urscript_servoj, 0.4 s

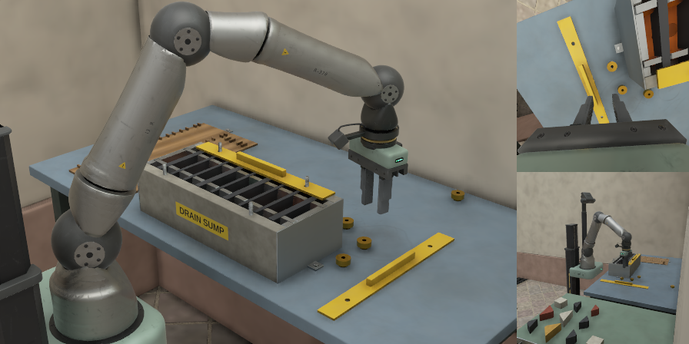R joints 28 23 -1 93 1 64 -17, 499 -252 131, 0 1 -100, 21 98 1, 34. Torso joints 397. Base. Camera -528 -1010 777, 63 65 -42, 72 -70 -2
servoj([0.4941, 0.4006, -0.0134, 1.6201, 0.0127, 1.1215, -0.3034])
rq_move(175)
set_torso([0.397])
set_base([0.000, 0.000, 0.0000])

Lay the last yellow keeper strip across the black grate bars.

servoj([0.5804, 0.5306, 0.0094, 1.6209, -0.0062, 0.9901, -0.5739])
